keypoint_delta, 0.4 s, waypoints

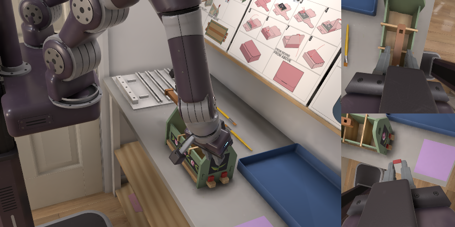R 145 525 647, 32 87 39, 77 0 -64, 17. L 117 565 918, 20 88 -43, -90 0 -43, 36. Base. Camera 734, 4 53 85, 100 -7 0

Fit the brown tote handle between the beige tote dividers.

R500500500513500490487500512 L502524497502499496502499496 B500500500
